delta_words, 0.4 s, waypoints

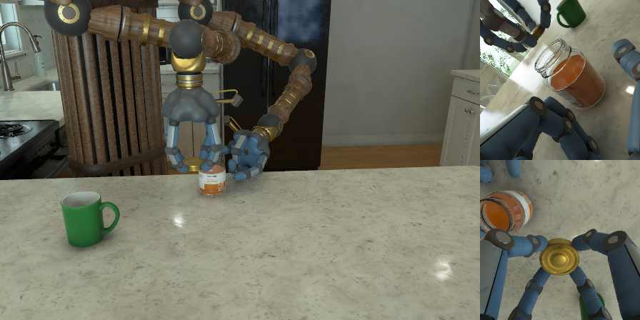R -114 343 937, 0 100 1, -55 1 -83, 52, tips 0 -38 178, 37 0 178, 1 34 178, -35 0 178. L -34 420 1057, -46 23 -86, -89 -5 46, 118, tips 0 106 179, -25 0 110, 0 -32 179, 17 0 147. Camera 468, 0 34 94, 100 0 0

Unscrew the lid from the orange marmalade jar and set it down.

R left 16 down 72 near 40 cw 6 close 15t501533482i453492470m500460476r542499475 L right 26 up 17 away 49 tipaway 0 open 1t500500500i499500503m501500500r504500495
